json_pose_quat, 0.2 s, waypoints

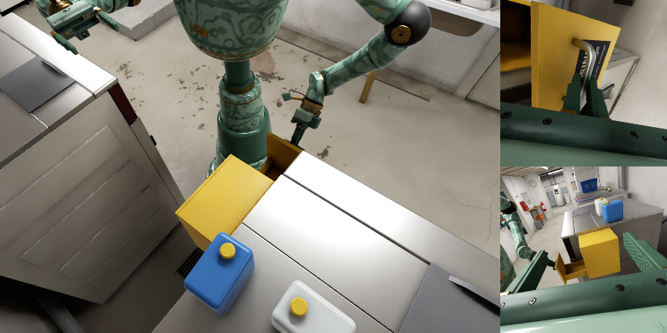R 402 -106 1329, 9 99 -7, 100 -9 -1, 110. L 153 361 966, 64 1 -77, -77 -1 -64, 10. Camera 679 640 1774, -39 -36 -85, -61 79 -5
{"right": {"position": [0.402, -0.106, 1.329], "rotation": [0.462, -0.543, -0.491, -0.501], "gripper": 0.110}, "left": {"position": [0.153, 0.361, 0.966], "rotation": [0.243, -0.668, 0.662, -0.239], "gripper": 0.010}}

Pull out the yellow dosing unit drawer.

{"right": {"position": [0.400, -0.106, 1.330], "rotation": [0.462, -0.542, -0.491, -0.502]}, "left": {"position": [0.145, 0.359, 0.976], "rotation": [0.238, -0.669, 0.664, -0.236], "gripper": 0.027}}
